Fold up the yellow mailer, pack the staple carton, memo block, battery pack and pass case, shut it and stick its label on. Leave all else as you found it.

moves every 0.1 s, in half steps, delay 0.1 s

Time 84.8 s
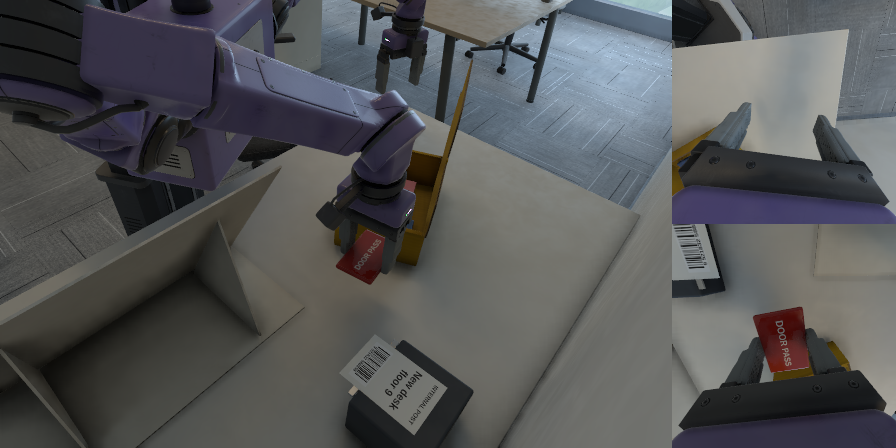C544 R517624358501600500416501554058e447534326 L542622492500600500586500552088e495569561

R547502663503472501500
R550502664502472499500
R548502656502474499500e599500590
R535502611504480498500e567506561
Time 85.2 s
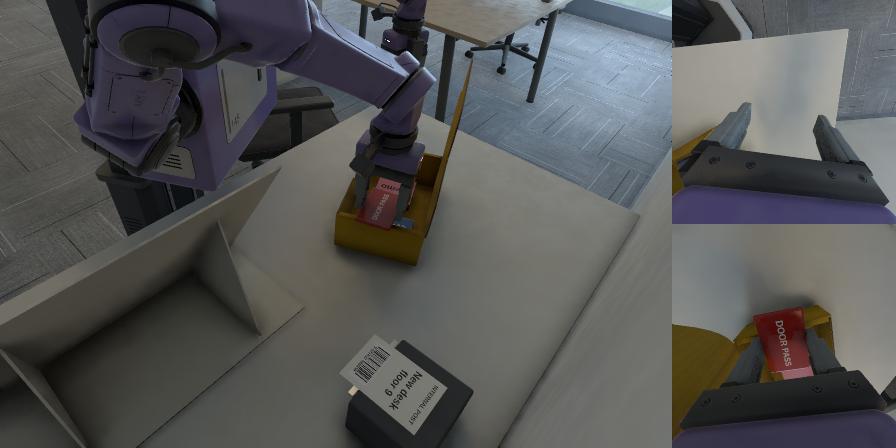C544 R525624389500600499407500537058e465529341 L542622492500600500586500552088e495569561

R518500558
hold
hold
hold
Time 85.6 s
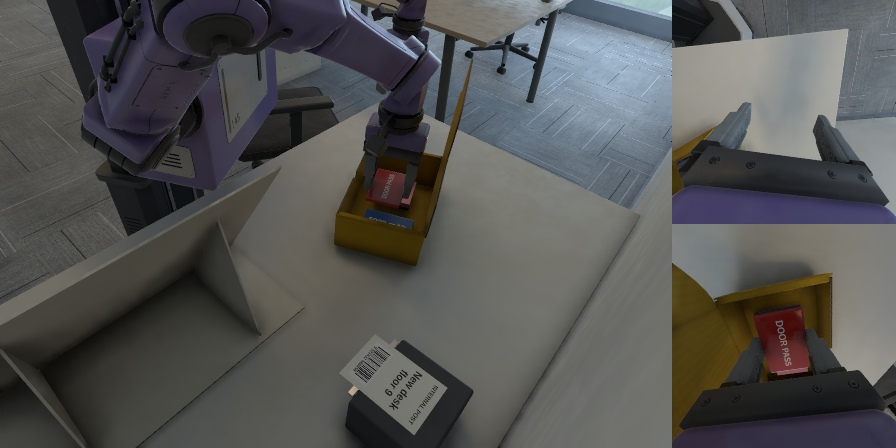C544 R528624399500600500405500531058e473530349 L542622492500600500586500552088e495569561

R500540500
R500578500
R499602498
R502596499500500500500
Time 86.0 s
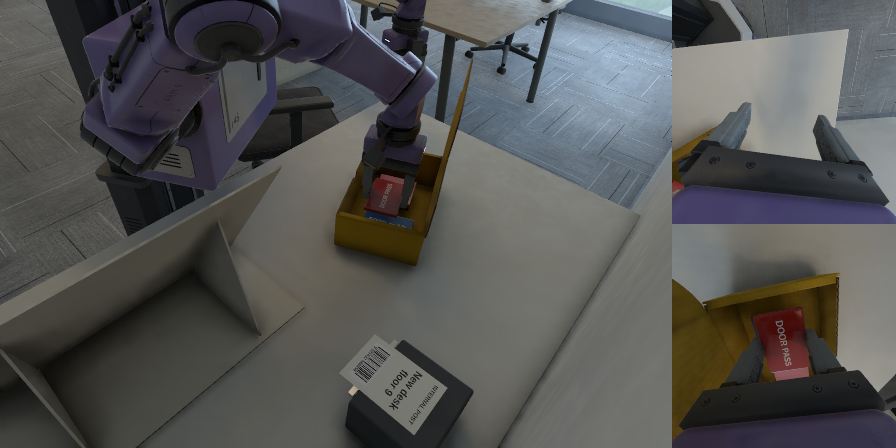C544 R528632399500600500405500531058e476531350 L542622492500600500586500552088e494569561

R499574498e537528510
R498552501e526522506
R498526501
R500512500
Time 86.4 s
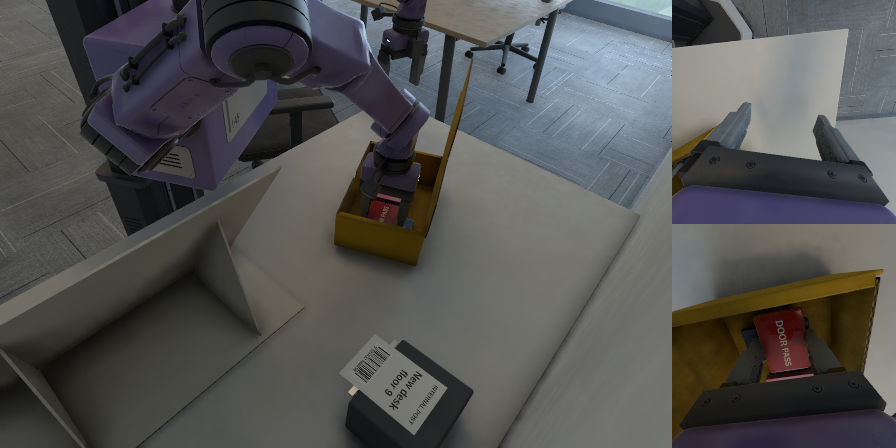C544 R528644399500600500405500531058e483536352 L542622492500600500586500552088e494569561

R500502500
hold
hold
R500500500500500500513
hold
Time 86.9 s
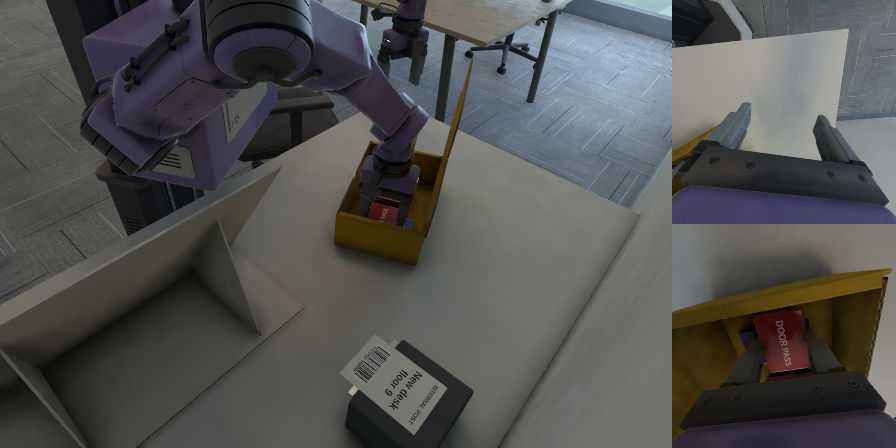C544 R528645399500600500405500531058e483537352 L542622492500600500586500552088e494569561

hold
hold
R500474500 L513490482500512500500
R499426498 L538476448503536501500
R494386485 L561460415503556501500
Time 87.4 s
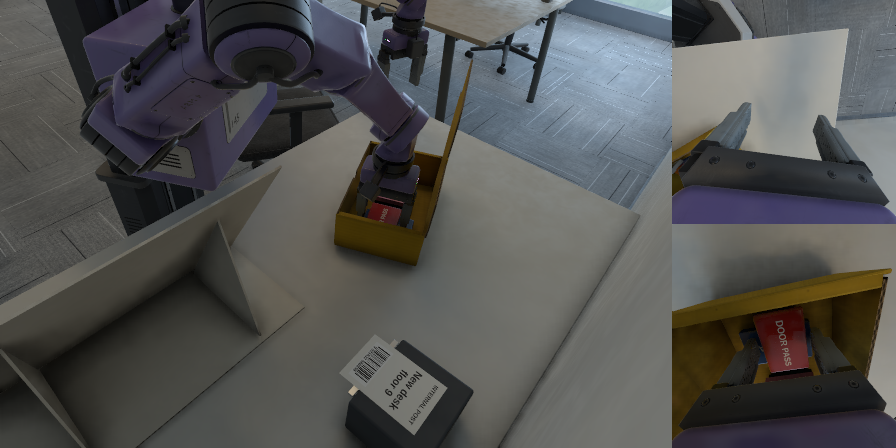C544 R528644399500600500405500531071e483537352 L542622492500600500586500551088e495568561

R484376458498500501500e420460453 L572452393504568503500
R469394426 L572450386503572501500
R457422396497500504500 L573450387503572501500e579454386
R452444378497500504500 L574452389503572501500e572472386
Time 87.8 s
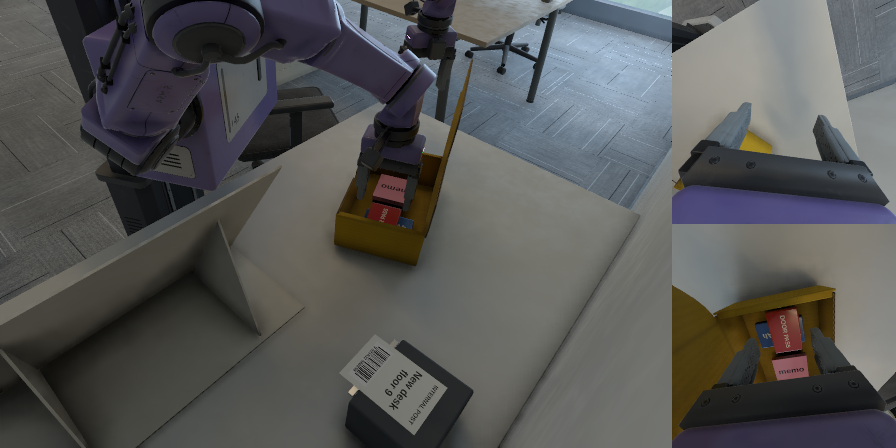C544 R526625394500600500405500531071e471530345 L554614476499600503599501517088e509552544

R455454367496500505500 L576452388503572501500e567484384
R482454371 L560462406500560500500
R521448379496500505500 L537476442500538500500
R566444398496500505500
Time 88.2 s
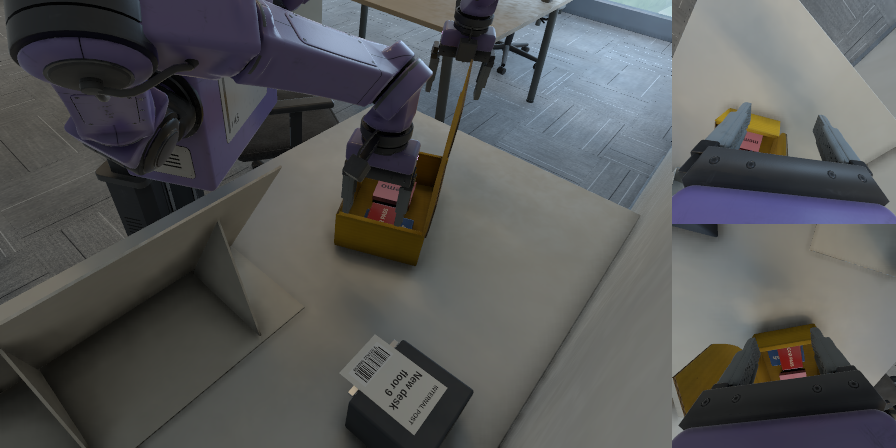C544 R519616372499600499405500531071e453531331 L566606457499600506597502476088e520548525

R598442422493500504500e547506515
R595454448
R563474473
R527490487
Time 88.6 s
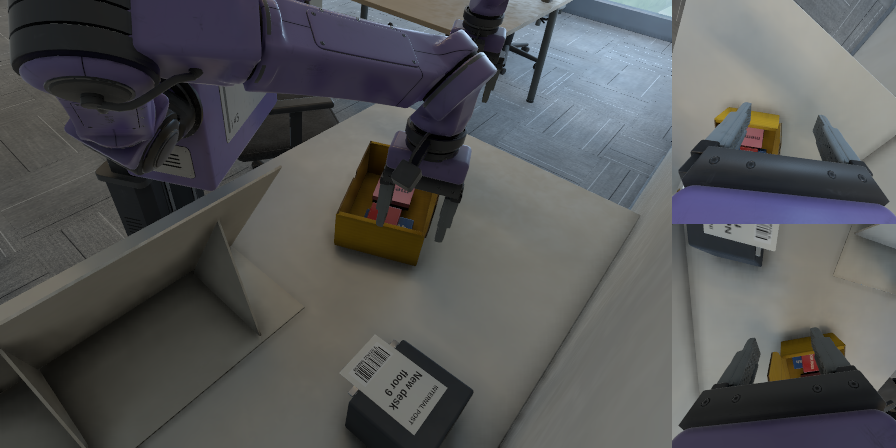C544 R530607358497600497405498531071e457533331 L568605455500600506595502469088e522548522

hold
hold
R500500500500500500500
hold
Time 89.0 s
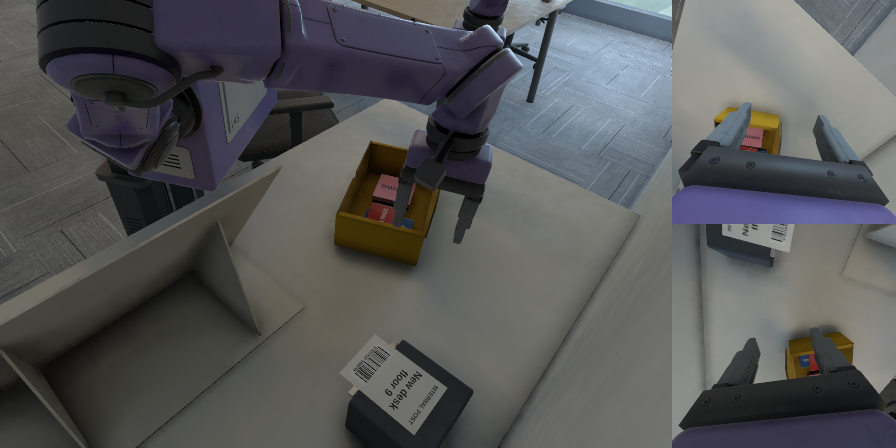C544 R536605356497600496405498531071e460533332 L568605455500600506595502469088e522548522

hold
R509500520501500502460 L491500480500496500460
R517500539501500502460 L483500461501492502460
R520500549501498502467 L481500453501494502460
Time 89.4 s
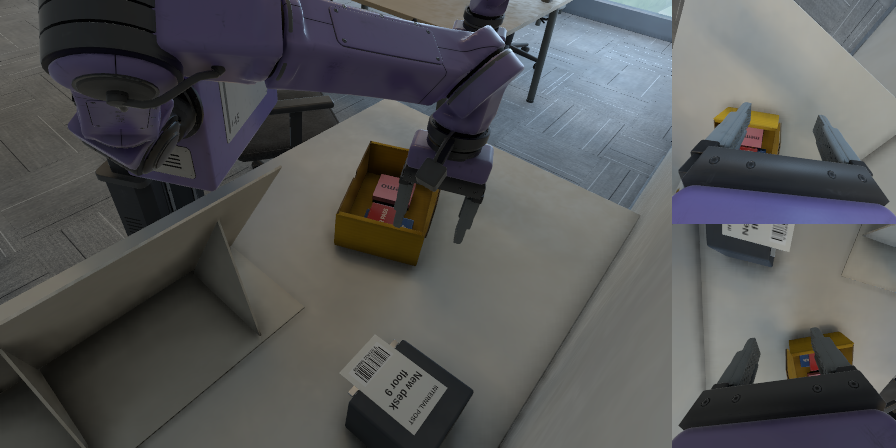C544 R536605357496600496405498531063e460533333 L568605454500600506595502469088e522548521

R517500543 L487500459501496502472
R508500527500500500500 L492498473
hold
hold
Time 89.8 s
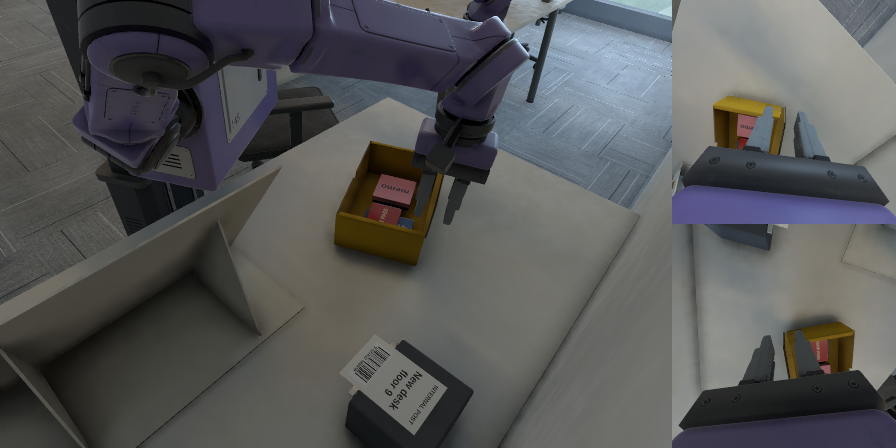C544 R539605364495600496405497530030e465532337 L565605447499600506596503472030e523546515

hold
hold
hold
hold
R500500500500500500470 L500500500500500500470
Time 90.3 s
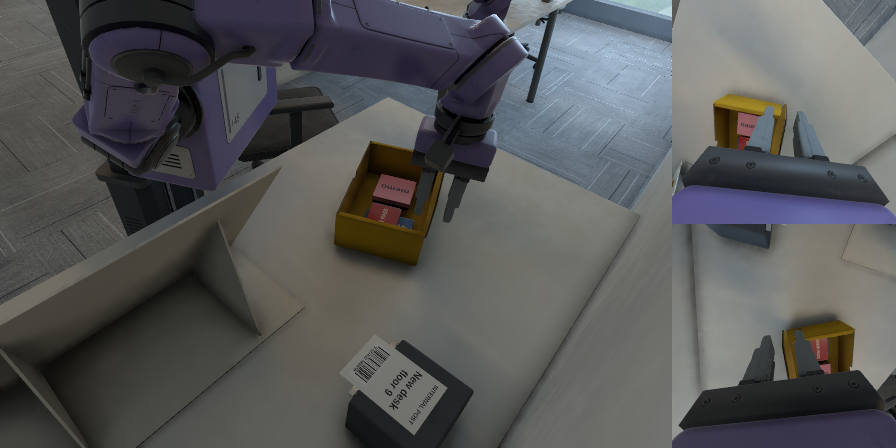C544 R539605364496600496405497531030e465531338 L565605446499600506596503472030e523546515

hold
hold
hold
R494502506500514500500 L492502502500486500500
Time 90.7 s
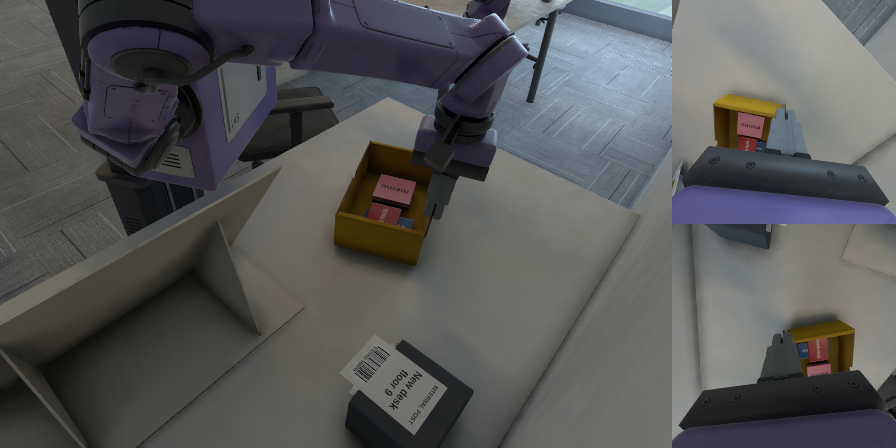C544 R539605364496600496405497531002e465531338 L565604446499600506596503472002e523546515

R481500510500540500500 L480502504500460500500e489488508
R469500522497570499500 L465502503502432499500e480476509
R464500531497592499500 L457502501502410499500e474466503
R471500543497606499500 L458502493501398497500e469458494
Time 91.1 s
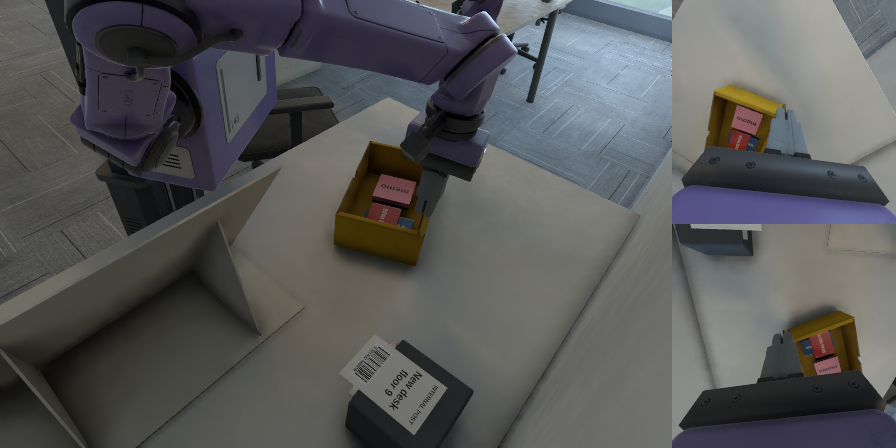C544 R535605366495600496416498554002e463529340 L561604447499600506600502497002e521544516

R481502553498614496500 L466504484501392497500e468454483
R498504563497618495500 L479506477497390495500e471456475
R513506570498620492500 L491508471496390493500e473460467
R527508572500616487500 L505510468493394490500e476464468
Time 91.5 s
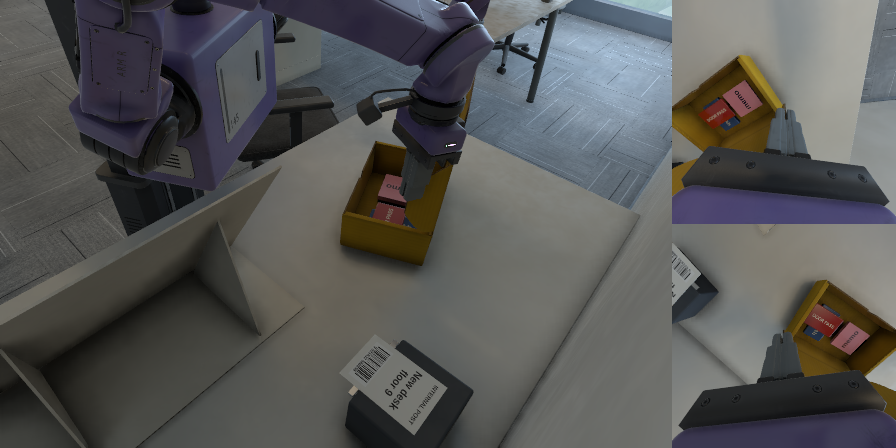C544 R532605373496600498460500592002e459521351 L556605445498600504587500550002e516537515

R540512569499606482500 L519514467488404486500e478470471
R546518564499590473500 L526520472482420480500e477474483
R544524556498572467500 L529526482479436473500e477480499
R536532546493550458500 L528534494476458465500
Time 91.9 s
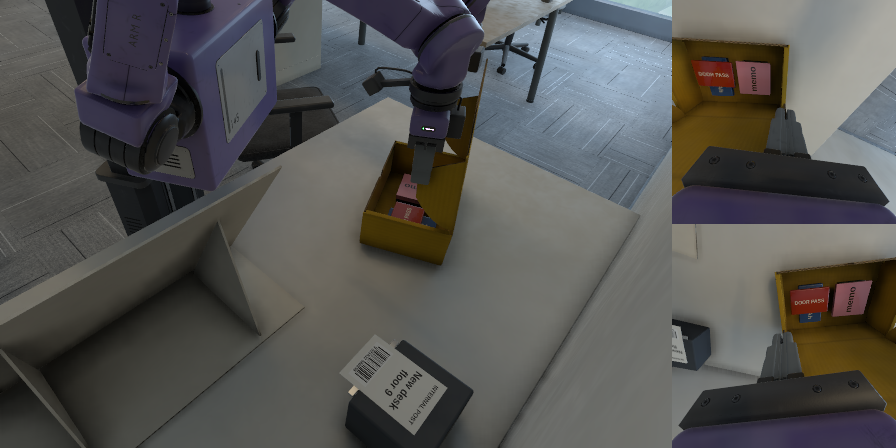C544 R538607385505600498525501597002e461517369 L557606440505600499545499590002e511531509

R528538535488528452500e474492594 L529542507477480458500
R520544524481514449500e473494576 L526548513477494453500
R514548517479506448500e482498551 L520552516478502451500
R508546514479504452500e495502537 L514550513480502454500
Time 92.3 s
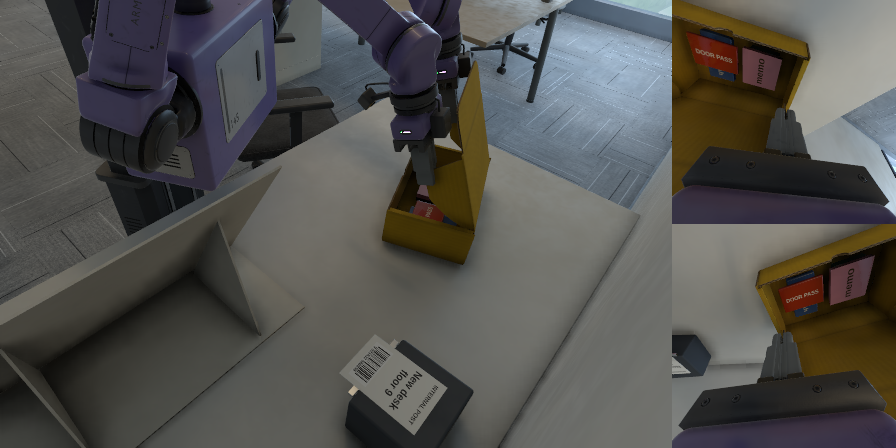C544 R543614392534593486546496588002e457515384 L563613440535593486528504596002e506527513

R501544511482502458500e501506536 L506546511483502459500e457464459
R497538511485500465500e505508538 L498540508484500466500e468472454
R496526509492500477500e504508528 L495528507489500479500e483484468
Re502504512
